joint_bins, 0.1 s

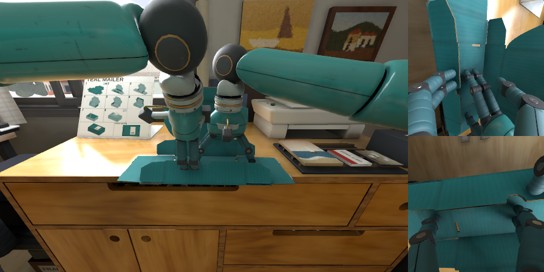R joints 70 25 -47 81 55 -100 -28, 522 -53 17, 7 0 -100, 8 100 0, 126, tips 0 -75 146, 12 74 146, -12 75 146. L joints 79 36 -68 109 42 -90 -96, 508 29 70, 53 -2 -84, 84 -3 54, 71, tips 0 44 145, 12 -44 146, -12 -43 146. Torso joints 466. Base. Head 0 23. Camera 199 0 231, 92 0 -39, 0 -100 0

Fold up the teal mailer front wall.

128 128 128 128 128 128 128 236 128 127 127 128 128 128 128 128 128 128 128 128 127 128 128 128 109 128 128 128 128 129 128 128 128 128 128 128 128 128 128 128
